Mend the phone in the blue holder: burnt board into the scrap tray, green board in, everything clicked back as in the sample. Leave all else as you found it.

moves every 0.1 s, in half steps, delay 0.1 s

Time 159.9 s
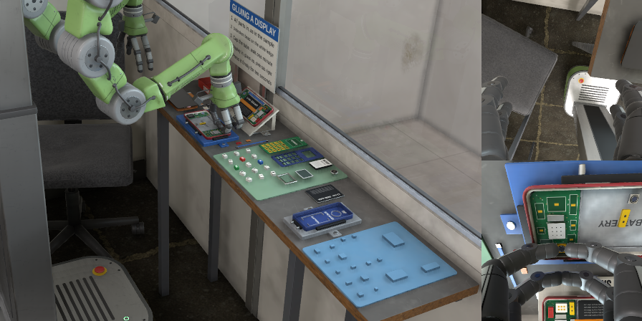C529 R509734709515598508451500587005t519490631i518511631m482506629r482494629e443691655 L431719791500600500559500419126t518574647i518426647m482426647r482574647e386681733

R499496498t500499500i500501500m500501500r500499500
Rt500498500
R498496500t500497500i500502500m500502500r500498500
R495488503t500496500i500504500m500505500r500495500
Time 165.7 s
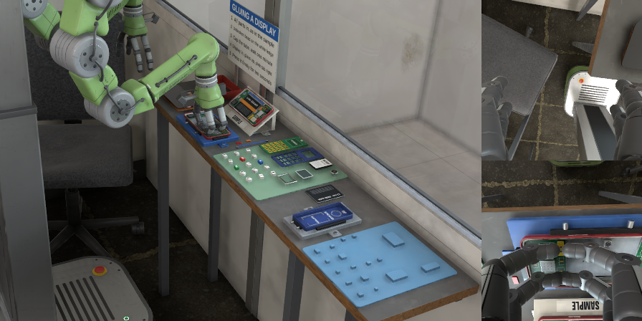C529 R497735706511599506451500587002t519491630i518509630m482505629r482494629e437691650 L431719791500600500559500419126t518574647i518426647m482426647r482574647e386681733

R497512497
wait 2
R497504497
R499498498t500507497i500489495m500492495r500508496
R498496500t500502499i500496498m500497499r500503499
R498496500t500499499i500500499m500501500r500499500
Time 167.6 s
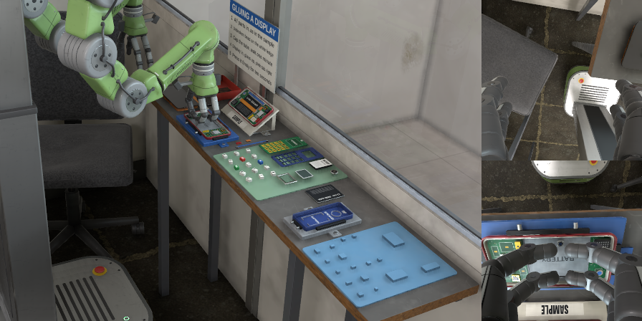C529 R490732717500600500451500587007t519488631i518511630m482512630r482489630e443689659 L431719791500600500559500419126t518574647i518426647m482426647r482574647e386681733

R499508498
R499516498
R500514498
R500510498
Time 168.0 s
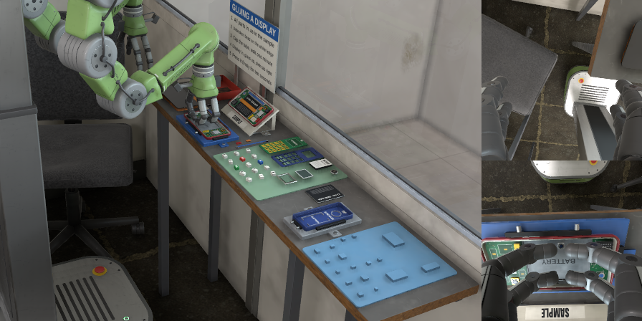C529 R490734717500600500452500587007t519488631i518511630m482512630r482488630e443689658 L431719791500600500559500419126t518574647i518426647m482426647r482574647e386681733

R499506498
hold
hold
Rt500503500i500498500m500497500r500502500
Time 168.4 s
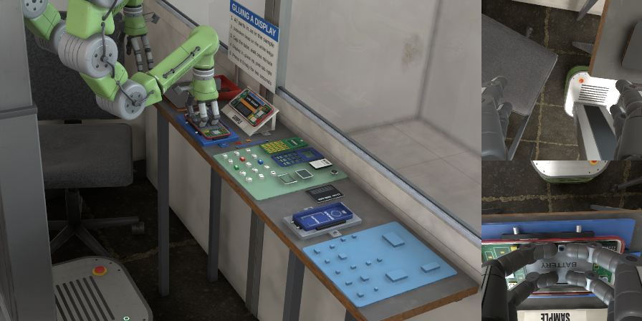C529 R490736717500600500452500587007t519488631i518511630m482512630r482488630e443690658 L431719791500600500559500419126t518574647i518426647m482426647r482574647e386681733

Rt500505500i500496500m500495500r500505500
Rt500505500
Rt500502500i500498500m500495500r500505500
Rt500500499i500499500m500499500r500501500
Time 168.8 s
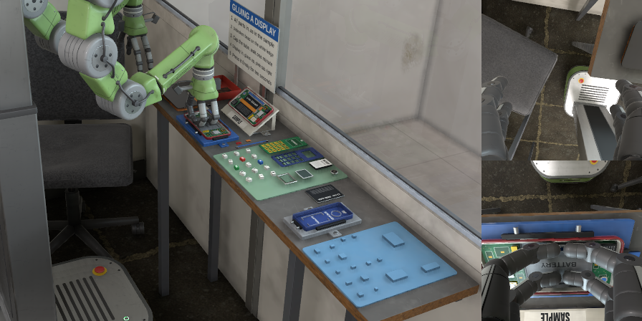C529 R490736717500600500451500587003t519491631i518510631m482507631r482493631e443690658 L431719791500600500559500419126t518574647i518426647m482426647r482574647e386681733

Rt500503497i500494496m500496497r500504497
hold
Rt500504498i500493497m500495497r500505497
Ri500492496m500495497
Rt500505498m500494497r500506497
Rt500506497i500491495m500493497
Ri500490494m500493496r500507496
hold
R498496500t500507496i500488493m500491495r500509495
R498492500
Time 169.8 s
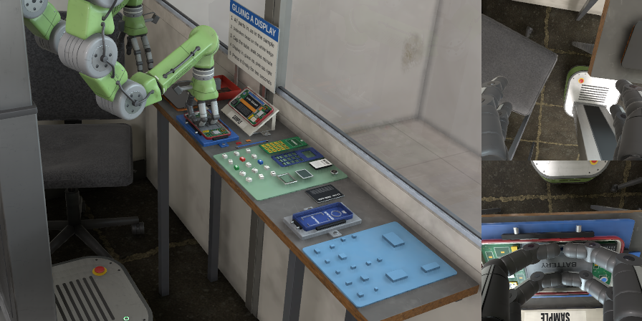C529 R490736717500600500451500587003t519491631i518510631m482505629r482494629e443690658 L431719791500600500559500419126t518574647i518426647m482426647r482574647e386681733

R500486498t500509495i500486492m500490494r500511494
R499484498
R498488500
hold
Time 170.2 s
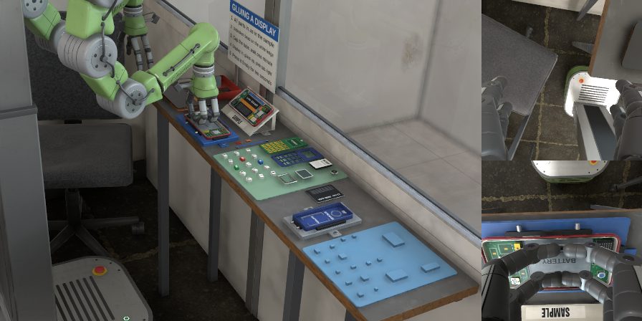C529 R490733717500600501452500587002t519491631i518510631m482506630r482494630e443689658 L431719791500600500559500419126t518574647i518426647m482426647r482574647e386681733

hold
hold
R504492491500514500500
R508486484500528500500
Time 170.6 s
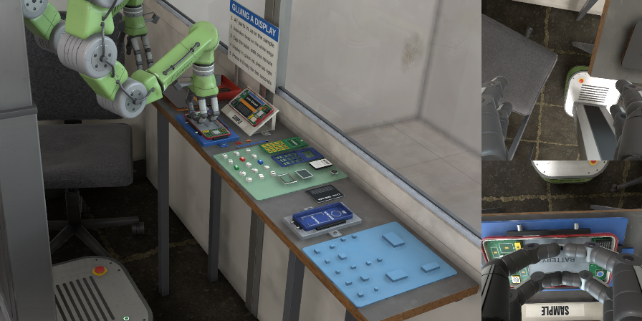C529 R490733717500600500452500588002t519491631i518510631m482506630r482494630e443689659 L431719791500600500559500419126t518574647i518426647m482426647r482574647e386681733

R511490482500532500500
R511496482500534500500
R511498482498536500500
R511498482498536500500
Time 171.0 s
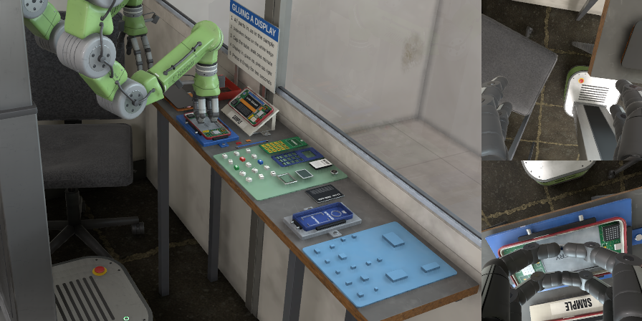C529 R493731713500600500479500598002t519491631i518510631m482506630r482494630e444689658 L431719791500600500559500419126t518574647i518426647m482426647r482574647e386681733

R511500482500536500500
R511500482500536500500
R511498482500536500500
R511498482500536498500
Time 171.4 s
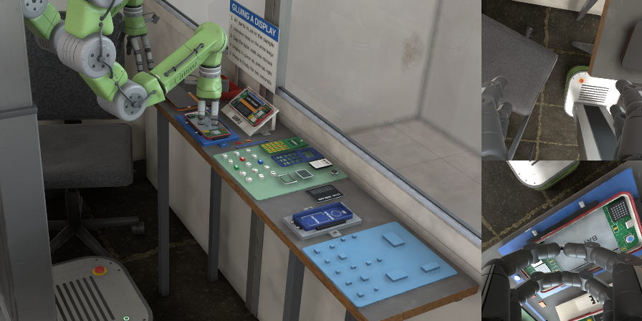C529 R495731710500600500503500600002t519491631i518510631m482506630r482494630e444690657 L431719791500600500559500419126t518574647i518426647m482426647r482574647e386681733

R511500480500536498500
R511500480500536500500
R511498482500536500500
R511500482500536500500
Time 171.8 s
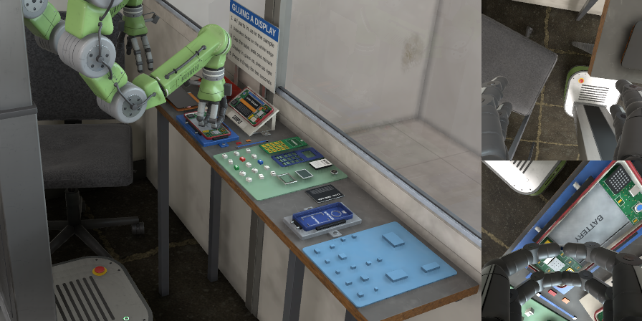C529 R498731706500600500530500595002t519491631i518510631m482506630r482494630e444691656 L431719791500600500559500419126t518574647i518426647m482426647r482574647e386681733

R511500482500536500500
R511498482500536500500
R511498482500536500500
R511500482500534500500
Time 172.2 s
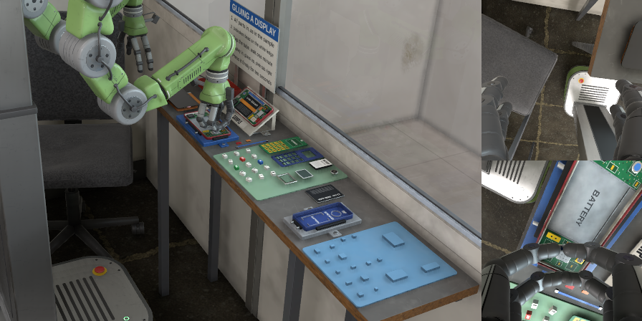C529 R501731702500600500555500583002t519491631i518510631m482506630r482494630e444691655 L431719791500600500559500419126t518574647i518426647m482426647r482574647e386681733

R511500482500536500500
R511500482500536500500
R511498482500536500500
R511500482500534500500
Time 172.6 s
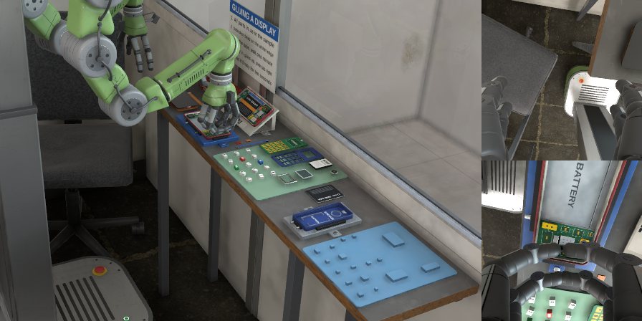C529 R503731699500600500575500566002t519491631i518510631m482506630r482494630e445692655 L431719791500600500559500419126t518574647i518426647m482426647r482574647e386681733

R510510484500528500500
R507516489499522498500
R502514492499514498500
R500510498500504500500
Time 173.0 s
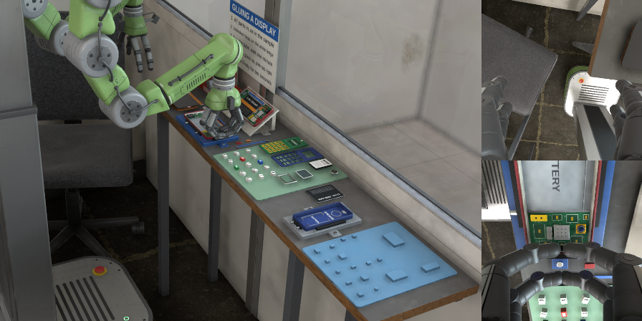C529 R505734696500600500587500549002t519491631i518510631m482506630r482494630e444693654 L431719791500600500559500419126t518574647i518426647m482426647r482574647e386681733

R498508500
R499508498
R497508497
R497512497
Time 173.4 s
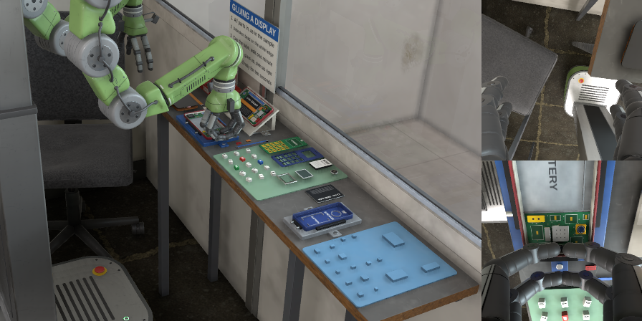C529 R505735696500600500587500549002t519491631i518510631m482506630r482494630e444694654 L430719791500600500559500419126t518574647i518426647m482426647r482574647e386681733

R497514497
R497516497
hold
hold
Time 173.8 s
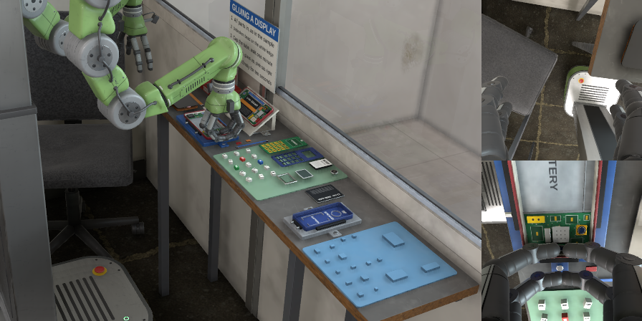C529 R505735696501600501587499549003t519491631i518509630m482506630r482494630e444694654 L430719791500600500559500419126t518574647i518426647m482426647r482574647e386681733

hold
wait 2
R499506498
R499500498t500507496i500490495m500492495r500508495
R499498498t500502498i500496498m500497498r500503498
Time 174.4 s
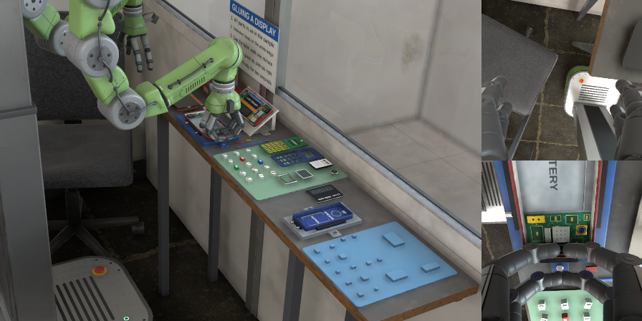C529 R505735696500600501587500549003t519491631i518509631m482506630r482494630e444694654 L430719791500600500559500419126t518574647i518426647m482426647r482574647e386681733

R499498498t500499500i500500499m500501500r500499500
Rt500498500i500501500
R499496498t500497500i500503500m500502500r500498500
R498486500i500503500m500502500r500498500
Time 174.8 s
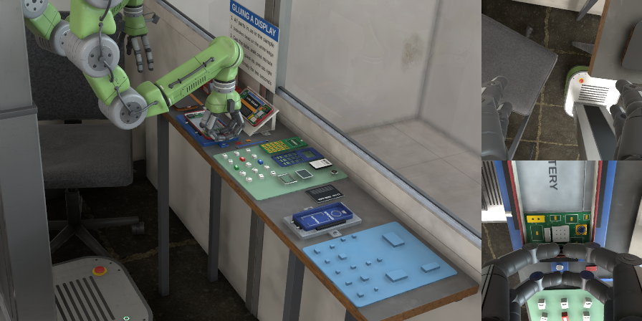C529 R505735696500600500587500549003t519490631i518510630m482507630r482493630e444694654 L431719791500600500559500419126t518574647i518426647m482426647r482574647e386681733

R500474500t500499500i500502500m500504500r500496500
R508460500
R516452500m500503500
R521460499r500499501
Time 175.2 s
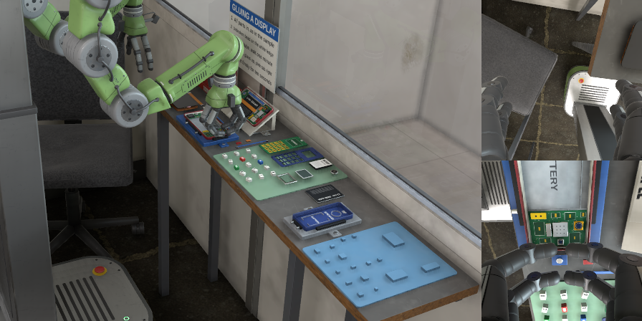C529 R506730696500600500587500549008t519488631i518512630m482510630r482489630e446692655 L431719791500600500559500419126t518574647i518426647m482426647r482574647e386681733

R521474499
R513488499
R504496499
Re493482494
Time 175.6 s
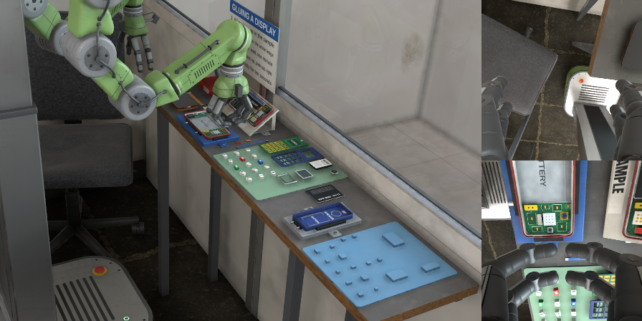C529 R510724696500600500587500549008t519488631i518512630m482512630r482488631e450689657 L431719791500600500559500419126t518574647i518426647m482426647r482574647e386681733

R498498500
Rm500501501r500499500
Rt499493506i500507507m500507507r500493506
Rt499474516i500526517m500526517r500474516
Rt500455517i500542517m500542517r500458517
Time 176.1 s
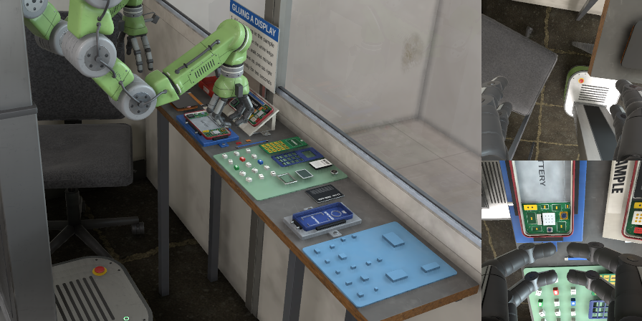C529 R510724696500600500587500549016t519484635i518516635m482516635r482484635e450689657 L431719791500600500559500419126t518574647i518426647m482426647r482574647e386681733

Rt500454509i500548509m500548509r500452509
Rt500464500i500538500m500538500r500462500
Rm500522497r500478497
hold
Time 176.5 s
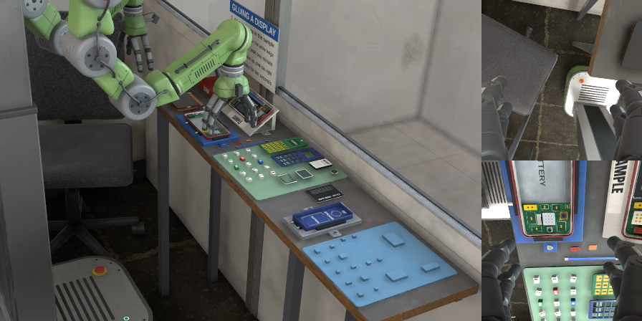C529 R510724696500600500587500549122t518431648i518569648m482568648r482432648e450689657 L431719791500600500559500419126t518574647i518426647m482426647r482574647e386681733

hold
hold
R513496499497500497500t500505500i500498500m500498500r500503500
R529494501493498494500t500513500i500492500m500492500r500509500
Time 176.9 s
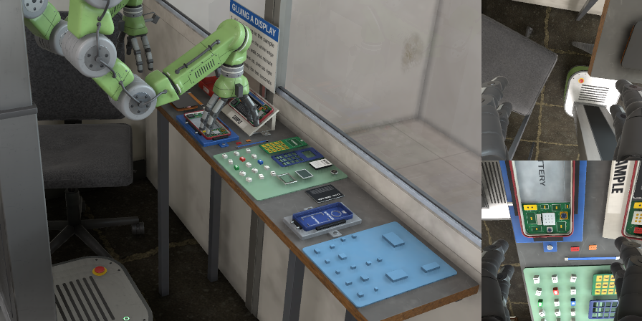C529 R511724696500600499587500549126t518426647i518573647m482573647r482426647e450689657 L431719791500600500559500419126t518574647i518426647m482426647r482574647e386681733

R543496503489496493500i500489500m500488500r500512500
R551502503487494493500t500509499i500490499m500489499r500511499
R550514505487496493500t500505499i500490499m500490499r500511499e528484520 Le500502500
R542524505489496493500t500504500i500489500m500489500r500512500
